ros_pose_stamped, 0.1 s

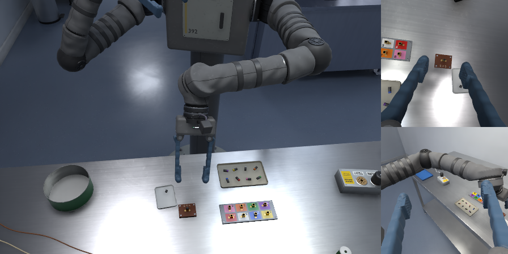R 336 -75 1333, 37 90 -25, 93 -36 8, 124. L 693 42 1028, 56 4 -83, 20 -98 8, 56. Camera 1153 109 1705, -68 -11 -72, -16 99 1
right_pose: {position: {x: 0.3362, y: -0.0753, z: 1.3330}, orientation: {x: -0.639, y: -0.466, z: -0.520, w: 0.321}}
right_gripper: {position: 0.1240}
left_pose: {position: {x: 0.6927, y: 0.0421, z: 1.0279}, orientation: {x: 0.950, y: 0.108, z: 0.292, w: 0.012}}
left_gripper: {position: 0.0563}

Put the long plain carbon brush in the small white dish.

right_pose: {position: {x: 0.3362, y: -0.0754, z: 1.3329}, orientation: {x: -0.639, y: -0.467, z: -0.521, w: 0.322}}
left_pose: {position: {x: 0.7171, y: 0.0362, z: 0.9798}, orientation: {x: 0.968, y: 0.125, z: 0.218, w: -0.019}}
